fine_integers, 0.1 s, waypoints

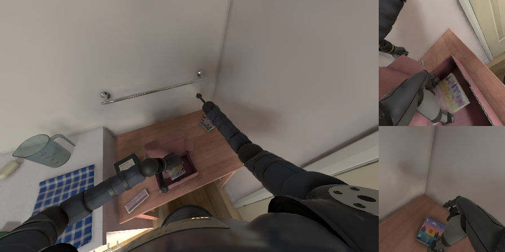R 702 -257 113, 27 15 -95, 48 -88 0, 70, tips 15 -12 123, 15 104 124, 7 44 74, -10 40 66, -22 39 60. L 387 22 67, 16 6 -99, -36 93 0, 55, tips 14 1 124, 15 -92 126, 6 -45 63, -10 -43 56, -22 -41 51. Base. Head -10 52. Camera 125 -14 761, 61 -11 -79, -17 -98 0
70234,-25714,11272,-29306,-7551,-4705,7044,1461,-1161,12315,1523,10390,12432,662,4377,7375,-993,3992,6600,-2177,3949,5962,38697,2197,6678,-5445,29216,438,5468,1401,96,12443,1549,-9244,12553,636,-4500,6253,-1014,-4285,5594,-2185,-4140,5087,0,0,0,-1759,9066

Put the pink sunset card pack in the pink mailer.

70108,-25646,11353,-29290,-7677,-4559,7017,1477,-1098,12315,1494,10484,12348,665,4377,7262,-998,4085,6504,-2161,3950,5969,39016,2383,3917,-5425,29176,379,3923,1417,-1330,12549,1524,-7853,12570,638,-4481,6306,-954,-4156,5625,-2147,-4138,5079,20,0,-2,-1765,9066
